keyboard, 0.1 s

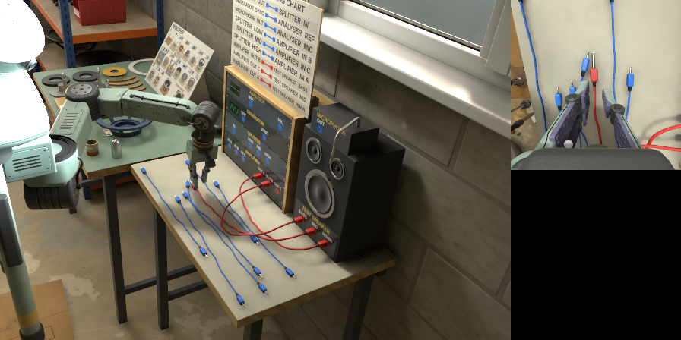R -119 895 1384, -8 98 19, 91 -1 42, 21. Base. Camera 954, 4 52 85, 100 -7 0

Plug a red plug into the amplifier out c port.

> a1 w1
